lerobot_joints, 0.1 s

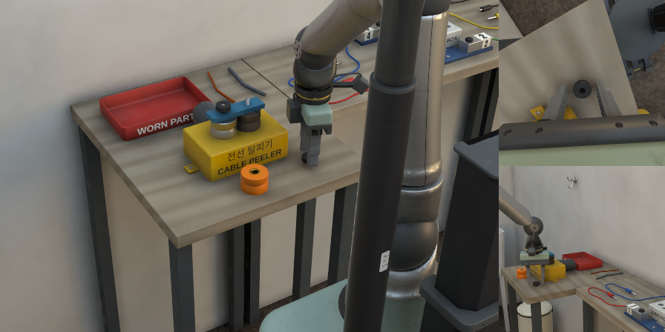R joints 25 2 14 132 0 46 -80, 371 -61 23, 0 1 -100, -94 34 0, 43. Torso joints 391. Camera -680 709 911, 70 -42 -58, -51 -86 1
{"j1.pos": 24.6, "j2.pos": 2.2, "j3.pos": 14.1, "j4.pos": 132.0, "j5.pos": -0.3, "j6.pos": 46.1, "j7.pos": -80.0, "grip.pos": 39, "t1.pos": 391.0}

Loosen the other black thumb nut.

{"j1.pos": 24.2, "j2.pos": -0.3, "j3.pos": 14.0, "j4.pos": 129.6, "j5.pos": 0.5, "j6.pos": 50.9, "j7.pos": -69.9, "grip.pos": 39, "t1.pos": 391.0}
